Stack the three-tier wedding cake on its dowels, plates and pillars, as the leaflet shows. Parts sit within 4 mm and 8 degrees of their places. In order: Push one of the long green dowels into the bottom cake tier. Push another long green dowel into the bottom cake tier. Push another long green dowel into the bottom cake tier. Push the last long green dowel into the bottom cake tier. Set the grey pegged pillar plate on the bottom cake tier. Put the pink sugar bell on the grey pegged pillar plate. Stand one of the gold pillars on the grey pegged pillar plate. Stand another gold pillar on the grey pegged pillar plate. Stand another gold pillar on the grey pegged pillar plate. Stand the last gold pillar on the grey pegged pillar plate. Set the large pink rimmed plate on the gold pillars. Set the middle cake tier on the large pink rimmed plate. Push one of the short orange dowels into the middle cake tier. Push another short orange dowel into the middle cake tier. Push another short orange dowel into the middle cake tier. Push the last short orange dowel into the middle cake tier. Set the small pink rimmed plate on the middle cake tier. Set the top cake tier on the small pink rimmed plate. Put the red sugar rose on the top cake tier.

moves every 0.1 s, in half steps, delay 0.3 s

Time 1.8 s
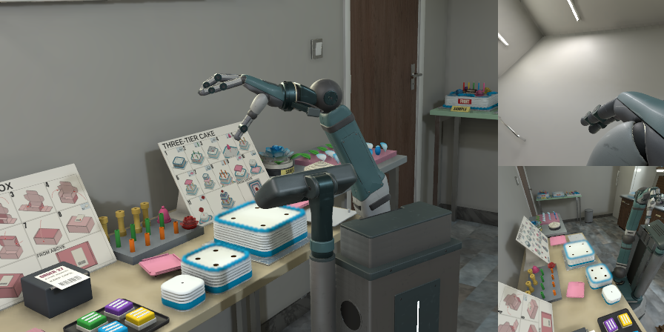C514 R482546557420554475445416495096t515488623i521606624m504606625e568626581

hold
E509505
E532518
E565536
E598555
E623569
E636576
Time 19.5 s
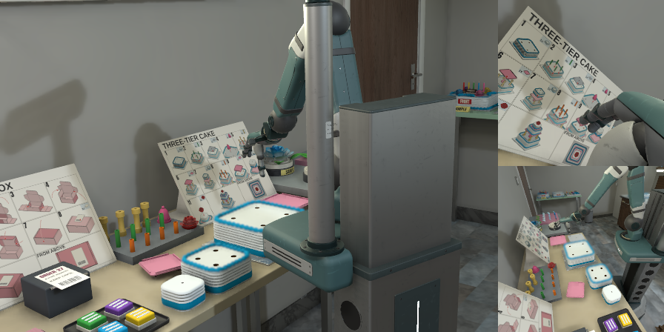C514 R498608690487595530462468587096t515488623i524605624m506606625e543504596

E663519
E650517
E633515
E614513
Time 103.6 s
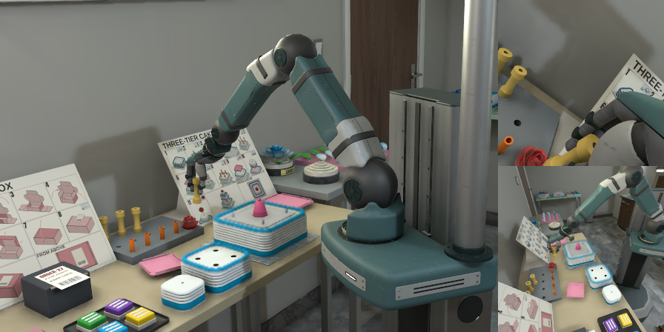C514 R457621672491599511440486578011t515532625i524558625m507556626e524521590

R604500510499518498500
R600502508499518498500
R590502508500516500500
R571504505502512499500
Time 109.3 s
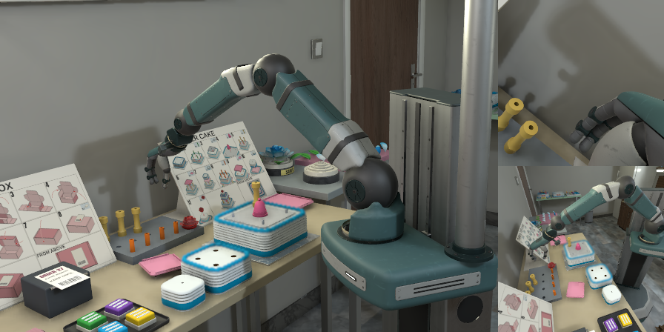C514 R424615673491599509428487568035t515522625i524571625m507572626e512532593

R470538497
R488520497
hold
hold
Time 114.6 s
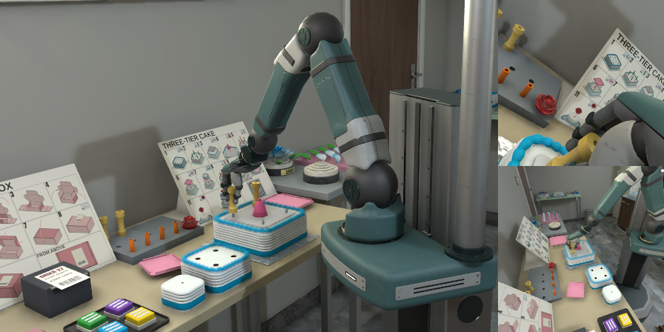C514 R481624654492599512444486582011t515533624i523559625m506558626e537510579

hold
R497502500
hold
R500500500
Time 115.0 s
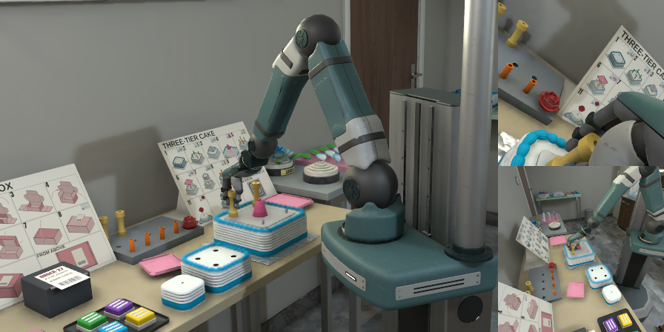C514 R481627654493599512443487581011t515533624i523559625m506558626e536511580

Rt501504499i500498499m500498499
Rt500501500i500499500m500499500
Rt500499500i500501500m500501500
Rt500497500i500504500m500503500
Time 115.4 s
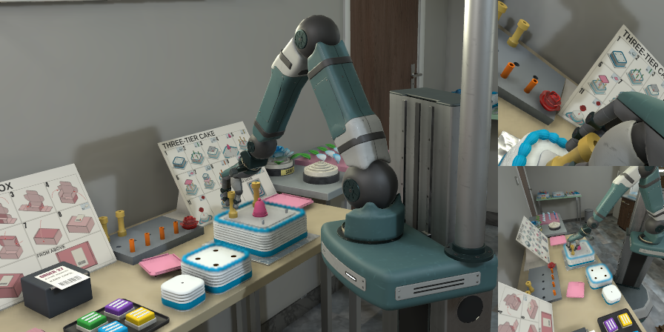C514 R481627654493599512443487581011t515533624i524559625m506558626e536511581

Rt500495500i500506500m500506500
Rt500487500i500513500m500515499
Rt500491500m500512500
Ri500507500
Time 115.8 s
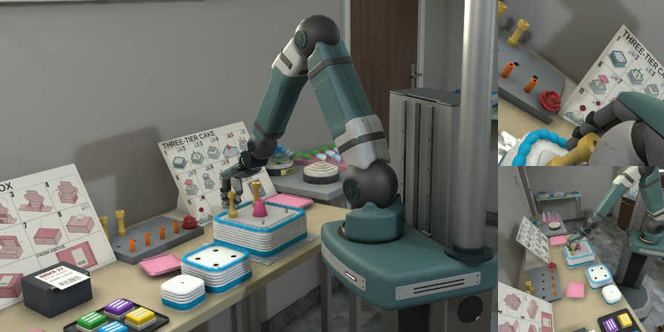C514 R481627654493599512443487581015t515531624i524561625m506560626e536511581

Rm500502500
hold
hold
hold
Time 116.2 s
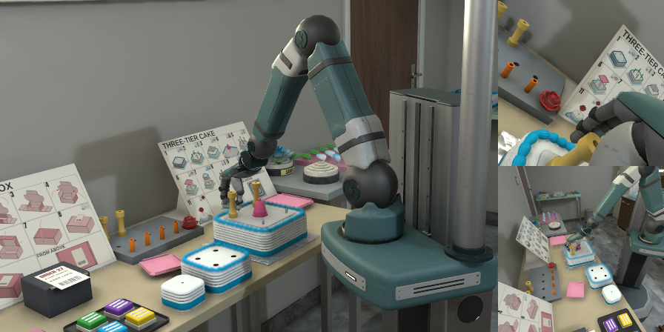C514 R481627654493599512443487581036t515521624i524572625m506573626e536511581

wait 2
R500474500
R498448501
R493436500500498500500
R480440503500496500500t500501500m500499500
R446462508500492500500
R412486512500488500500
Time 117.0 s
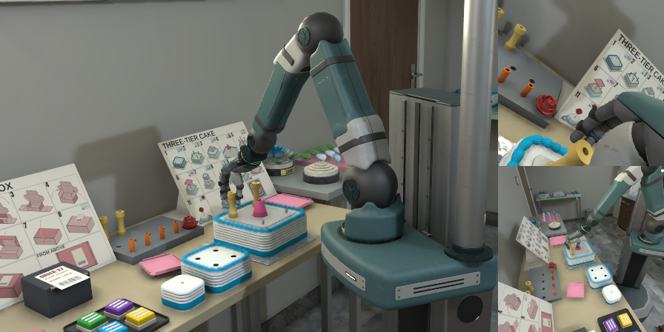C514 R481622654493599512443486581037t515521624i524572625m506573625e538509577

R395500516500486500500
R391502514500486500500
R392500512501486502500
R392500512501488502500
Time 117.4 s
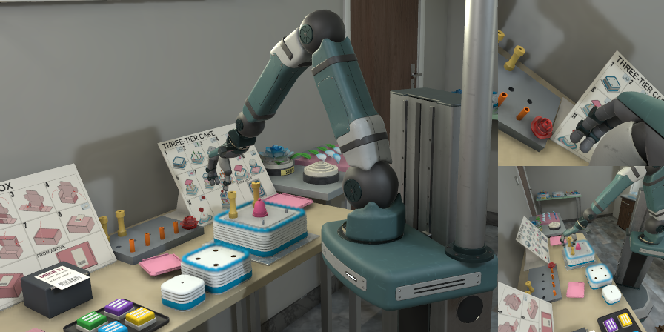C514 R470613656492599511438487578035t515522624i524572625m506572625e536509576

R391500514500488503500
R391500514500490503500
R391502514501490502500
R392504512501490502500
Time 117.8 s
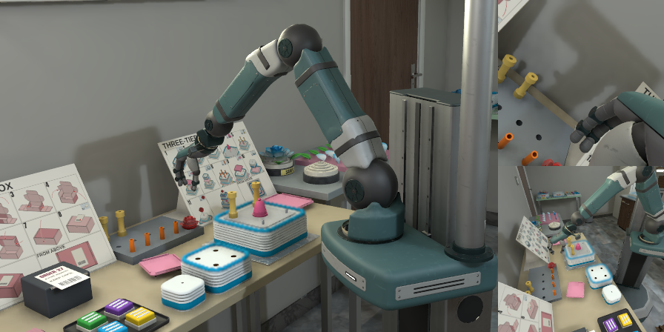C514 R447613659492599510431487571035t515522624i524572625m506572625e525516583

R392512512501492502500
R395520513501492502500
R402536512501492502500
R416548510501494502500
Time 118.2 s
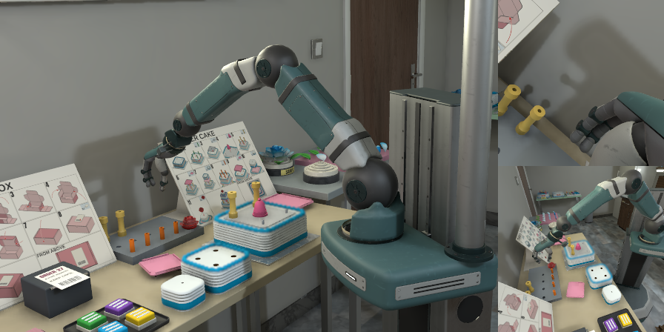C514 R423613663491599509425487565035t515522624i524572625m506572625e512528589

R443548507
R468540504501498502500
R486524501
R496508501501500502500
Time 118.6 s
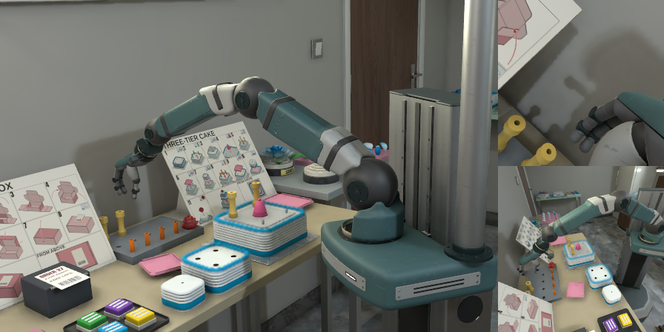C514 R400622665490599508421487561035t515522624i524572625m506572625e497550595

R500500500
hold
R498502501
R495520504
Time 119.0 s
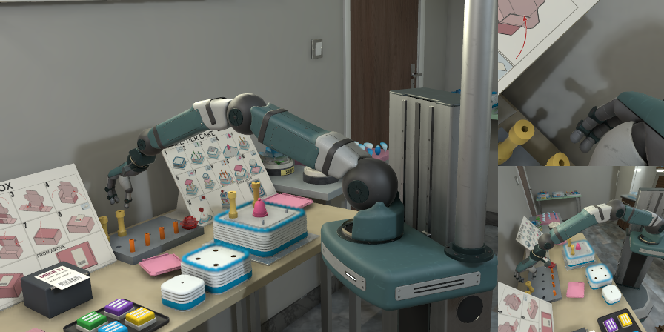C514 R398626666489599508421486560035t515522624i524572625m506572625e496554595

R495538506
R496550505
R497552502
R500548500
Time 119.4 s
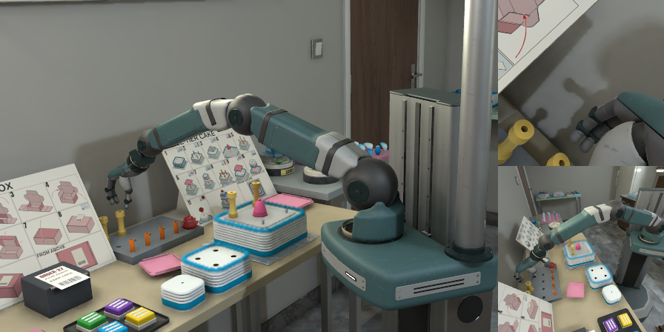C514 R397629666489599508421486560035t515522624i524572625m506572625e495557596

R500540500t500505500i500495500m500495500
R500524500
R500512500t500505500i500495500m500495500
Rt500505500i500495500m500495500
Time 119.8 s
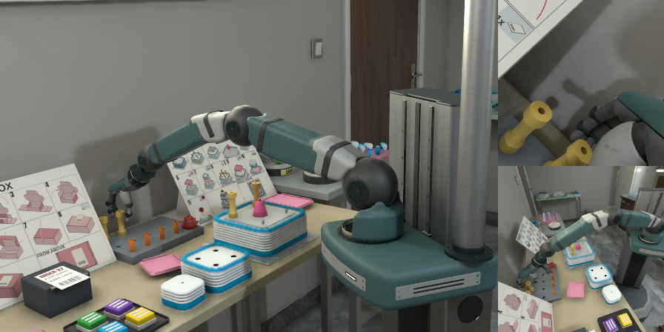C514 R397639667489599508421486560035t515522624i524572625m506572625e493562597

Rt500504500i500495500m500495500
Rt500504500i500495500m500495500
Rt500504500i500495500m500495500
Rt500505500i500495500m500495500
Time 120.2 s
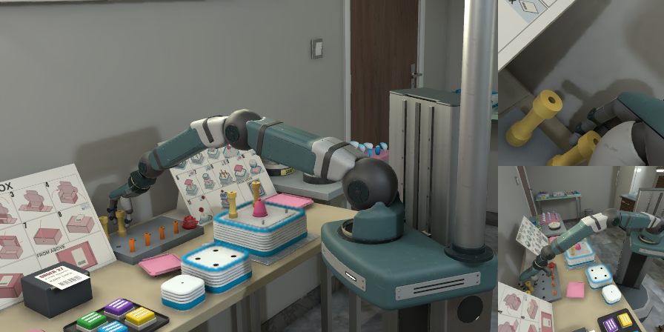C514 R397642667489599508421486560024t515527624i524566625m506566625e493564598

Rt500505500i500495500m500495500
Rt500501500i500494500m500494500
Rt500503499i500498499m500498499
R500498500t500505498
